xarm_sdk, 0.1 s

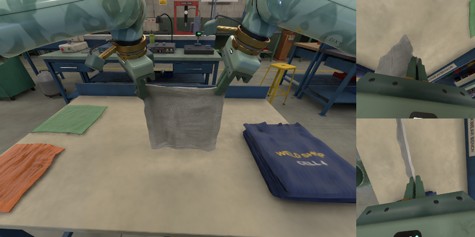R 571 -114 1119, 28 25 -93, 96 -4 28, 3. L 580 105 1104, 28 1 -96, 79 57 24, 3. Base. Head 0 36. Camera 199 0 1286, 81 0 -58, 0 -100 0
right.set_servo_cartesian([571.3, -113.7, 1119.0, 163.4, -14.7, 91.8])
right.set_gripper_position(23)
left.set_servo_cartesian([579.8, 104.6, 1103.8, 166.1, 8.5, 123.6])
left.set_gripper_position(23)
base.move(0.0, 0.0, 0.0)
head.move(-0.1, 35.6)

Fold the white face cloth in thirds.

right.set_servo_cartesian([589.8, -114.8, 1106.5, 161.8, -14.7, 92.0])
right.set_gripper_position(1)
left.set_servo_cartesian([595.9, 105.6, 1091.0, 164.8, 9.2, 123.0])
left.set_gripper_position(9)
base.move(0.0, 0.1, 0.0)
